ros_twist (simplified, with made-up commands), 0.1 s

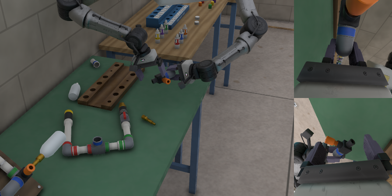R 405 -288 977, 13 32 -94, -52 -79 -33, 94. L 349 -177 937, -70 -66 -29, -22 -19 96, 34. Base. Camera 1725 -682 1730, -81 23 -53, 28 96 -3

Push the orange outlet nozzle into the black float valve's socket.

right_twist: {linear: {x: -0.036, y: 0.070, z: -0.011}, angular: {x: 0.46, y: 0.55, z: -1.38}}
right_gripper: {position: 0.094}
left_twist: {linear: {x: 0.000, y: 0.000, z: 0.000}, angular: {x: 0.00, y: 0.00, z: 0.00}}
left_gripper: {position: 0.000}
cmd_vel: {linear: {x: 0.000, y: 0.000}, angular: {z: 0.00}}
